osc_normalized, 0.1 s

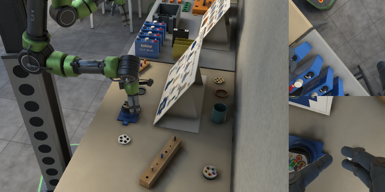R 324 -238 965, 8 -9 -99, 5 -99 10, 13, tips 0 -15 145, 12 15 147, -12 15 146. L 272 421 1042, 0 0 -100, -51 86 0, 126, tips 0 75 145, 12 -74 147, -12 -74 147. Base. Camera 302 -1180 1802, 5 77 -64, 100 -7 0

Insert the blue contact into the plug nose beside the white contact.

[0.061, -0.145, -0.019, 0.009, 0.004, -0.065, 0.79, 0.000, 0.000, 0.000, 0.000, 0.000, 0.000, 0.000, 0.000, 0.000, 0.002, 0.000, 0.000, 0.000, 0.000, 0.000, -1.00, 0.000, 0.000, 0.000, 0.000, 0.000, 0.000, 0.000, 0.000, 0.000, 0.000, 0.000, 0.000]
